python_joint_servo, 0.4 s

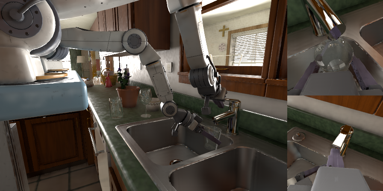R joints -1 58 102 -28 -38 12, 896 -101 320, 77 31 -56, 37 -93 -1, 0. L joints -25 83 77 2 -35 -1, 878 -94 174, 74 -33 -58, -41 -91 0, 66. Torso joints 927. Camera 344 -543 503, 40 89 -21, 91 -42 -2
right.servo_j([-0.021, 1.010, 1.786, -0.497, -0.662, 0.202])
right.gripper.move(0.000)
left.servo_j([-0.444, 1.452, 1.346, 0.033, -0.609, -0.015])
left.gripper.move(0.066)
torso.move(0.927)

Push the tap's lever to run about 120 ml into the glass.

right.servo_j([-0.024, 1.013, 1.771, -0.499, -0.651, 0.209])
left.servo_j([-0.450, 1.461, 1.314, 0.043, -0.588, -0.021])
left.gripper.move(0.056)
